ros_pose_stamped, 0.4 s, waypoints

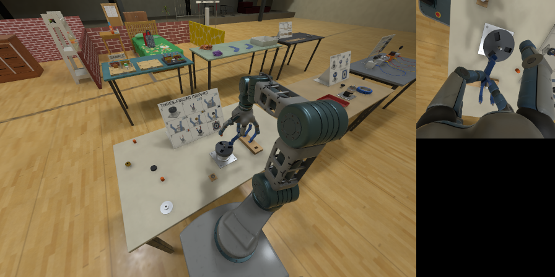R 429 -228 217, 4 -3 -100, 92 -39 5, 10, tips 0 -13 157, 98 0 155, 0 16 157, -98 0 155. Base. Head -24 47. Camera 15 132 723, 63 -28 -73, -40 -92 0
pose: {position: {x: 0.4293, y: -0.2281, z: 0.2170}, orientation: {x: 0.832, y: 0.554, z: 0.010, w: 0.024}}
gripper: {position: 0.0104}
thumb: {thumb_x: 0.0000, thumb_y: -0.0134, thumb_z: 0.1567}
index: {index_x: 0.0977, index_y: 0.0000, index_z: 0.1554}
middle: {middle_x: 0.0000, middle_y: 0.0160, middle_z: 0.1569}
ring: {ring_x: -0.0984, ring_y: 0.0000, ring_z: 0.1555}
base: {forward: 0.0000, left: 0.0000, turn_left: 0.000}
head: {pan: -0.412, tilt: 0.812}

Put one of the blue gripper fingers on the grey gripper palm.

pose: {position: {x: 0.4274, y: -0.2273, z: 0.2050}, orientation: {x: 0.834, y: 0.551, z: 0.000, w: 0.009}}
gripper: {position: 0.0000}
thumb: {thumb_x: 0.0000, thumb_y: -0.0033, thumb_z: 0.1515}
index: {index_x: 0.0973, index_y: 0.0000, index_z: 0.1556}
middle: {middle_x: 0.0000, middle_y: -0.0010, middle_z: 0.1476}
base: {forward: 0.0001, left: 0.0000, turn_left: -0.001}
